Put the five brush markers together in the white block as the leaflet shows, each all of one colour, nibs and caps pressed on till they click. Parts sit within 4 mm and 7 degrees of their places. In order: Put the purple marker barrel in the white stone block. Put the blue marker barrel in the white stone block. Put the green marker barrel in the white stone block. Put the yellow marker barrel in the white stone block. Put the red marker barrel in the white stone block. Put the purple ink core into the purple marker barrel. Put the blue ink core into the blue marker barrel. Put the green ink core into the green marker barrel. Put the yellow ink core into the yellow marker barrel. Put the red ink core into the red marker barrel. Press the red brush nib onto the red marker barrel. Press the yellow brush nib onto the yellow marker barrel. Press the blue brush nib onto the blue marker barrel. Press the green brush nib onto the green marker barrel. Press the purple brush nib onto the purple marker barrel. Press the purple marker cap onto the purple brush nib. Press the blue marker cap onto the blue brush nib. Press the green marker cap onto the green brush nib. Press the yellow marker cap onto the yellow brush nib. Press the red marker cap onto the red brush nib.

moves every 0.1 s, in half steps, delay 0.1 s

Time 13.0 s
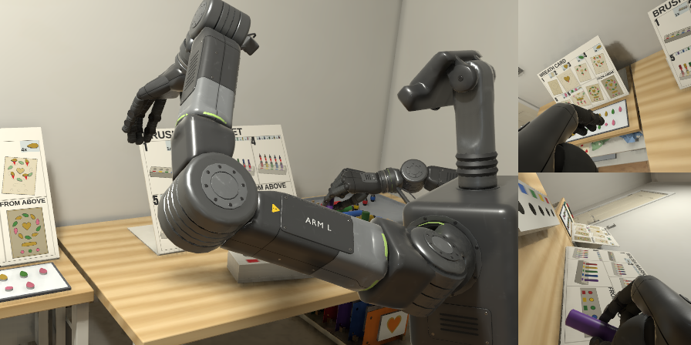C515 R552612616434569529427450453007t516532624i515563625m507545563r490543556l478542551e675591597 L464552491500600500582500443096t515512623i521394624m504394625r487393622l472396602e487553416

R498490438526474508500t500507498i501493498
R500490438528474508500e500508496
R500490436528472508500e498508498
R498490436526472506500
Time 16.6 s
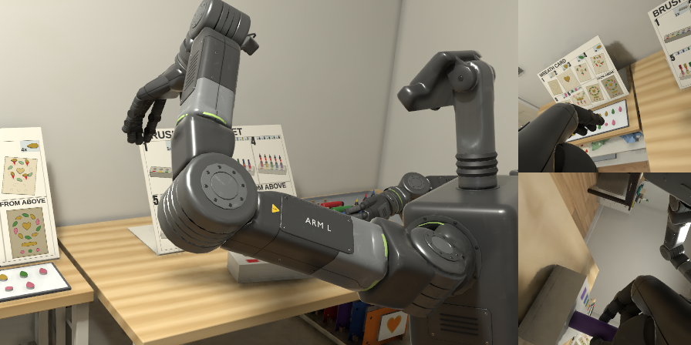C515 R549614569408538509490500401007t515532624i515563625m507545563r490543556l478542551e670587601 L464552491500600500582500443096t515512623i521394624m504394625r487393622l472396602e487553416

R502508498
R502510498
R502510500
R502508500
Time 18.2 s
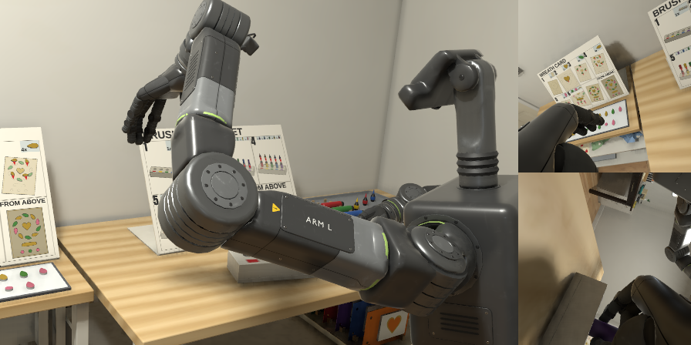C515 R549621569408538509490500401007t515532624i516562625m507545563r490543556l478542551e669590601 L464552491500600500582500443096t515512623i521394624m504394625r487393622l472396602e488553416

hold
hold
R502498500t501506499i501494499
R502496500t500501500i500499500e504512496
R502494498t500499500i500501500e504518494
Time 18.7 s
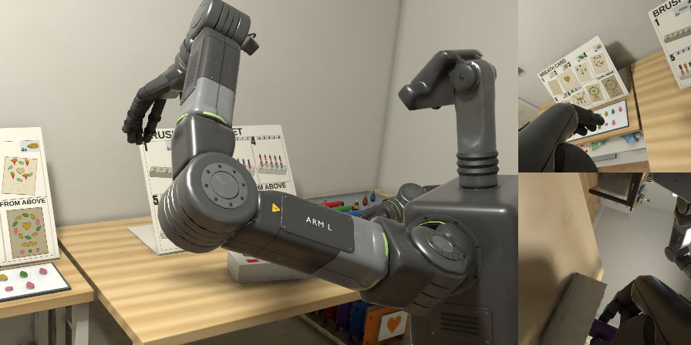C515 R549621569408539509490500401007t515532624i516563625m507545563r490543556l478542551e669590601 L464552491500600500582500443096t515512623i521394624m504394625r487393622l472396602e488553416

R500492498t500498500i500501500
R500484500t500498500i500502500
R502472500t500498500i500502500
R502454500t500494500i500505500m500499503r500498502l500499502
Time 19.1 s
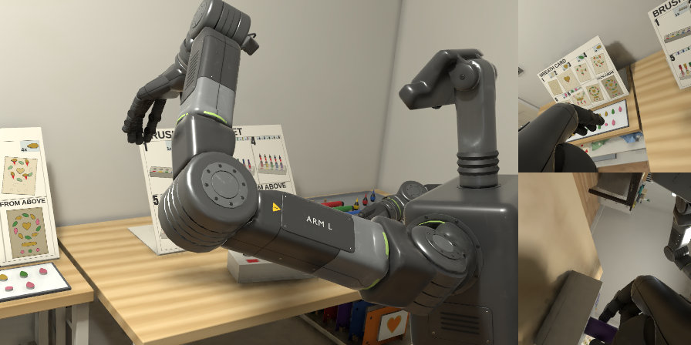C515 R549619569408539509490500401011t515529624i516565625m507545563r490543556l478542551e670592600 L464552491500600500582500443096t515512623i521394624m504394625r487393622l472396602e488553416

R502440508m500498507r500499503
R498440534m500498507r500498507l501498505
R494450564i499502500m499500507l500499504
R493464590m499500505r500500503l500500503e496492506
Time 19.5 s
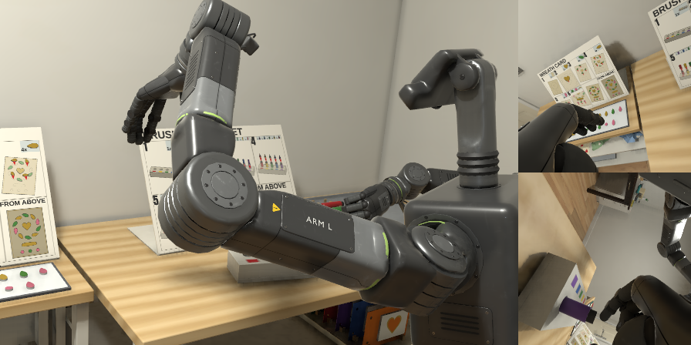C515 R548607574408539509490500401017t515524624i516569625m507543570r490541561l478540555e670589600 L464552491500600500582500443096t515512623i521394624m504394625r487393622l472396602e488553416

R492478602m500500502r500500502l500500502e487458511
R492488604m500500502r500500502
R492490602r500499503l501500502e479400515
R493494584e475440513 Le498502502
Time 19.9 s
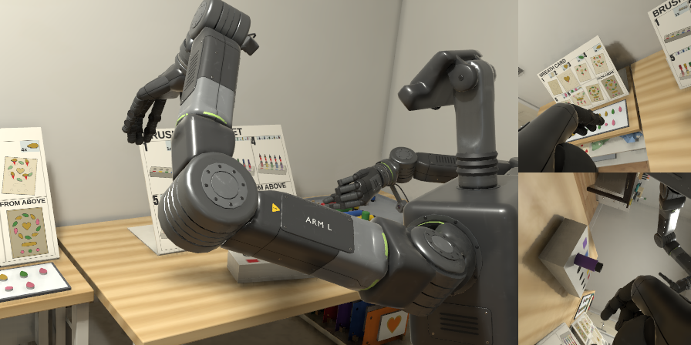C515 R547603595408539509490500400018t515524624i515571625m506543573r490541564l478540558e668581603 L464552491500600500582500443096t515512623i521394624m504394625r487393622l472396602e488553416

R493502556l501500501e479488511 Le498502502
R496502532l500499501e492504508
Re498504504
R502498500
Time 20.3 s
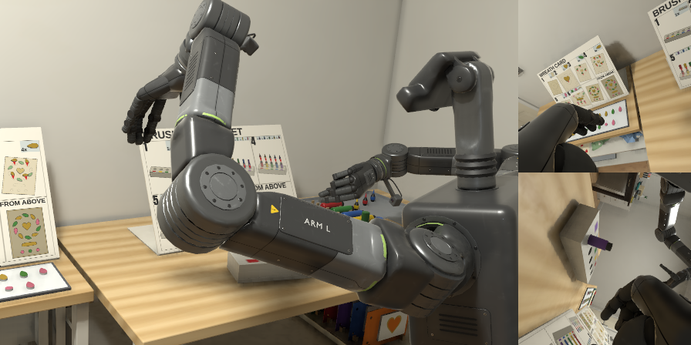C515 R545604606408538509490500400018t515524624i515571625m506543574r490540566l478539559e664574605 L464552491500600500582500443096t515512623i521394624m504394625r487393622l472396602e487554416

hold
hold
hold
R500498498 L502496498
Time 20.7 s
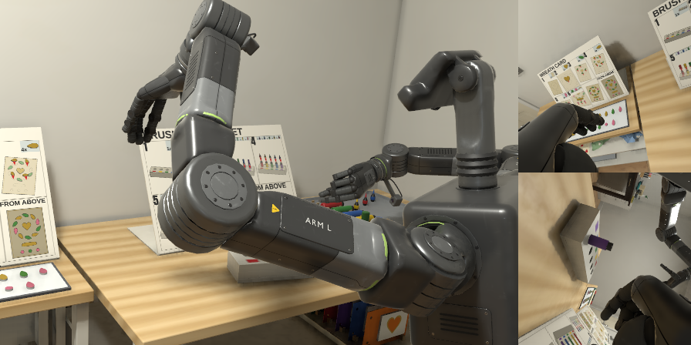C515 R546604606408538509490500400018t515524624i515571625m506543574r490540566l478539560e664574605 L465552491500600500582500443096t515512623i521394624m504394625r487393622l472396602e487554416

R500498498e500496500 L502492498e502490498
Re498494500 L502488496e504486496
Re500490500 L502484496e504484496
Re498490500 L502486496e504486498
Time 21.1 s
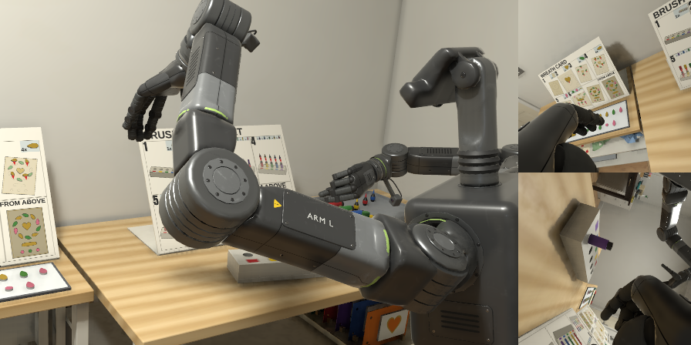C515 R545604606408538509490500401018t515524624i515571625m506543574r490540566l478539560e664573605 L465550491500600500582500443096t515512623i521394624m504394625r487393622l472396602e488552416

Re498488500 L502484498e504484498
Re498490500 L500484498e504482498
Re498490500 L500482498e504480498
Re498490500 L500482498e504482498
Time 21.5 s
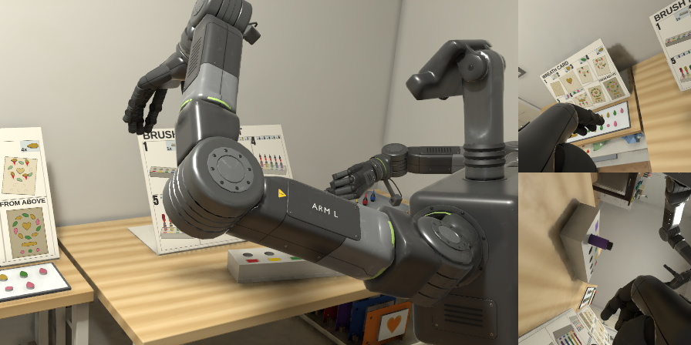C515 R545604606408538509490500401018t515524624i515571625m506543574r490540566l478539560e663571605 L465547491500600500582500443096t515512623i521394624m504394625r487393622l472396602e489548415

Re498490500 L502484498e504484498
Re498492500 L500486498e502484500
R500496498 L500488500e502490498
L500490500e502490500
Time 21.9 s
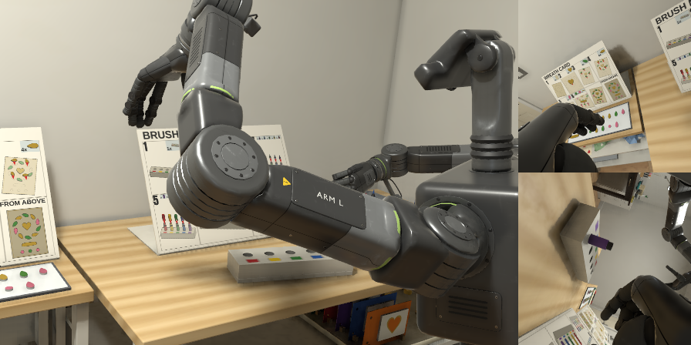C515 R545604606408538509490500401018t515524624i515571625m506543574r490540566l478539560e663569605 L465544491500600500582500443096t515512623i521394624m504394625r487393622l472396602e490545415

L502494498e502494498
hold
hold
R504496502496506500500 L500498498
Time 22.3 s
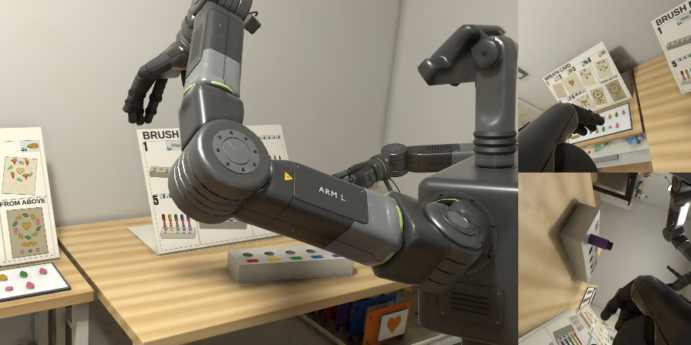C515 R545604606408538509490500401018t515524624i515571625m506543574r490540566l478539560e663568605 L465544491500600500582500443096t515512623i521394624m504394625r487393622l472396602e490543415

R508496508492514498500
R513498517486522497500
R517500521480528495500
R519502525478532495500
